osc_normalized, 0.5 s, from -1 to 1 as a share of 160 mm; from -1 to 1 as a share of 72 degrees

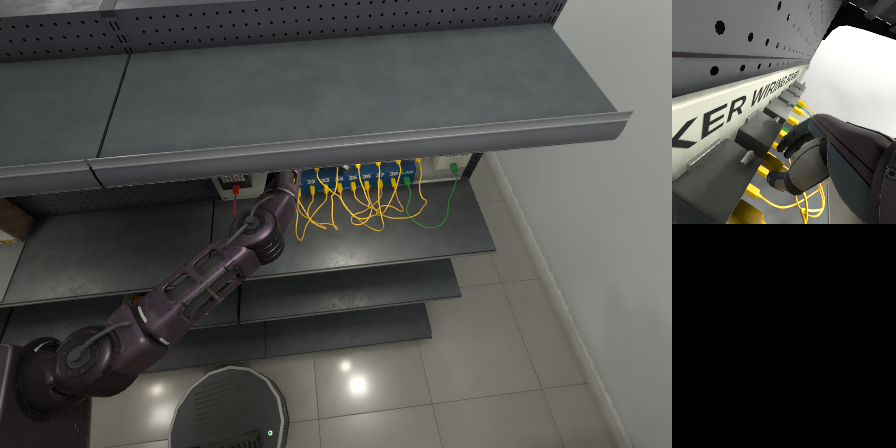R 498 -674 1267, 24 -16 -96, -14 -98 13, 25, tips 12 20 104, 18 58 105, 4 58 105, -11 59 102, -23 60 92. Base. Camera -105 -497 2001, 48 -14 -87, -29 -96 -1

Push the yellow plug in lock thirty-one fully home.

[-0.157, 0.057, 0.173, 0.000, 0.000, 0.000, 0.36, 0.000, 0.000, 0.000, 0.000, 0.000, 0.000, 0.000, 0.000, 0.000, 0.000, 0.000, 0.000, 0.000, 0.000, 0.000, 0.000, 0.000, 0.000]
